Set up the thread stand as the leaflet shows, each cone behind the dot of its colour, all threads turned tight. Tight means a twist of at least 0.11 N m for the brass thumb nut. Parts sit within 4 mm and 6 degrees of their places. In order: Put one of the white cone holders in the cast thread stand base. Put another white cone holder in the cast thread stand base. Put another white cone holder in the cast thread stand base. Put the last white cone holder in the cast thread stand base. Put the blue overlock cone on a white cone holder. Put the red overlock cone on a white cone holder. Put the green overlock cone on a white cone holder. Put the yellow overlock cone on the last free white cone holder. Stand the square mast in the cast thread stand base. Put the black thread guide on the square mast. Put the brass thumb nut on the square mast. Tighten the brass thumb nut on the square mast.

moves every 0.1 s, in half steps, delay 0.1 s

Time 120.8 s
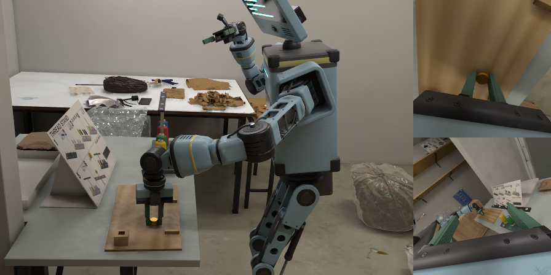C520 R511555744448513416426542553110e572616803 L467679545500600500598500520027e540602534

L498462506
L496468520
L490464545500496500500
L485454567498494499500
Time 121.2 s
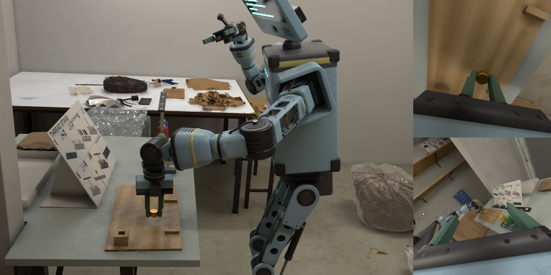C520 R511555744448513416426542553110e572616803 L467671547500600500598501520027e541599533

L482448582498494499500
L482446589500494500500
L481444591501492498500
L481444591501492498500
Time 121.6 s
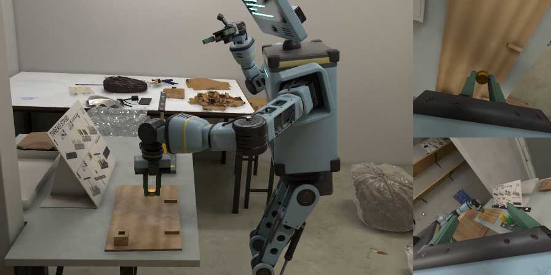C520 R511555744448513416426542553110e572616803 L463660564499600499597501524027e534598537

L480444592500494500500e454484538
L480446592500494500500e455480542
L480444592502494501500
L481446591500492500500
